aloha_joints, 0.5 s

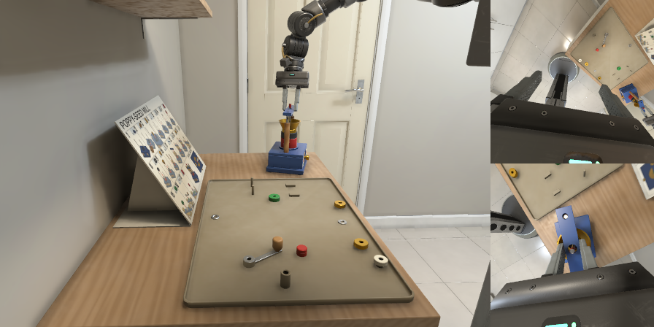R joints 63 115 -99 94 -46 26 -151, 171 -696 1079, 24 23 -94, 69 -72 0, 28. L joints 154 -13 -132 87 -26 64 -156, 454 -50 1431, 0 0 -100, 0 -100 0, 110. Torso joints 935. Base. Camera 876 193 1275, -48 -81 -34, -86 51 -1
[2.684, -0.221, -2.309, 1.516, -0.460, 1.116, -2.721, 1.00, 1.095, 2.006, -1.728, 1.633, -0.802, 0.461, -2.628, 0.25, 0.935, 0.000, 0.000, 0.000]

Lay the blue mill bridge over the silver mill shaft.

[2.684, -0.220, -2.309, 1.517, -0.460, 1.116, -2.722, 1.00, 1.111, 1.979, -1.795, 1.617, -0.747, 0.450, -2.622, 0.14, 0.935, 0.000, 0.000, 0.000]
